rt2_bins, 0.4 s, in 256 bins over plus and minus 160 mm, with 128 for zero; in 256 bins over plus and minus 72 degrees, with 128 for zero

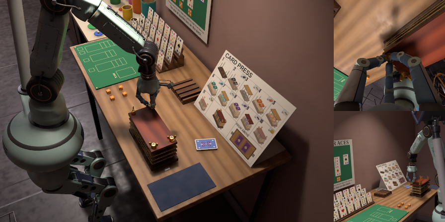R 327 -182 143, 0 1 -100, -92 -39 0, 11, tips 0 -14 146, 16 3 147, -10 5 143. Base. Camera -50 -1092 1079, 32 63 -71, 89 -45 0

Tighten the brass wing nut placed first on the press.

0 128 128 128 127 128 105 255 128 128 128 128 128 128 128 128 128 128 128 128
